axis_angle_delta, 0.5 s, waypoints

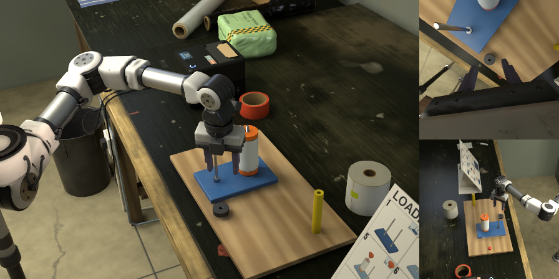R 713 115 156, 3 7 -100, 93 -38 0, 54. Camera 605 -952 995, 6 82 -57, 99 -11 -6

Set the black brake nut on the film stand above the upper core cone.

position: -1.2 -2.0 -8.8; rotation: -0.49 0.19 0.85 8.0
